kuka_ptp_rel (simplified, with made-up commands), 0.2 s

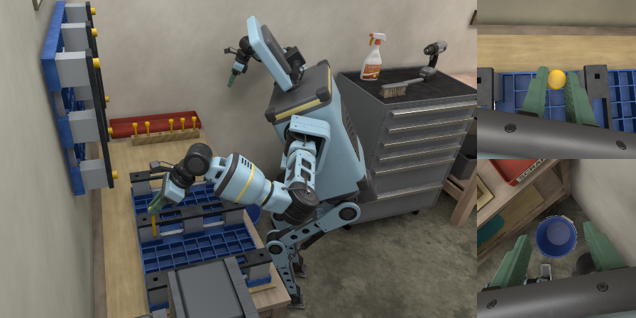R joints 138 76 -80 125 -87 93 44, 455 -350 228, 38 4 -93, 9 -100 0, 61. L joints 126 97 -69 93 -97 78 12, 461 668 253, 59 17 -79, 28 -96 0, 20. Torso joints 344. Base. Camera 104 1420 974, 13 -82 -56, -98 -19 5

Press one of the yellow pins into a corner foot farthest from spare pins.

L: PTP_REL {A1 -1.30, A2 0.76, A3 1.20, A4 -6.49, A5 -0.25, A6 -0.24, A7 -4.10}
L: GRIP(0.2)
